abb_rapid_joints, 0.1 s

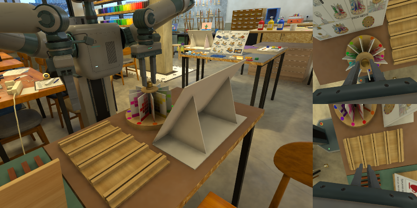R joints 128 60 -120 116 -73 85 -21, 515 -359 189, 0 0 -100, 95 -32 0, 18. L joints 116 12 -105 104 -67 76 80, 519 -27 177, 0 0 -100, -10 -100 0, 40. Torso joints 619. Base. Camera 1090 -546 431, -65 63 -43, 71 70 -6
T_ROB_R: MoveAbsJ [127.9,59.6,-120.4,115.6,-72.7,85.2,-20.8], vmax, fine, tool0;
T_ROB_R: g_MoveTo 17.8;
T_ROB_L: MoveAbsJ [115.5,12.2,-105.4,103.8,-67.4,75.7,79.8], vmax, fine, tool0;
T_ROB_L: g_MoveTo 39.9;
Set_torso [618.6];
Set_base [0.0,0.0,0.0];

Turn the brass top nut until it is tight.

T_ROB_R: MoveAbsJ [128.0,59.6,-120.4,115.6,-72.6,85.3,-20.9], vmax, fine, tool0;
T_ROB_L: MoveAbsJ [120.0,11.1,-110.8,104.2,-63.8,70.4,114.6], vmax, fine, tool0;
Set_torso [617.4];
Set_base [0.0,-0.1,0.0];
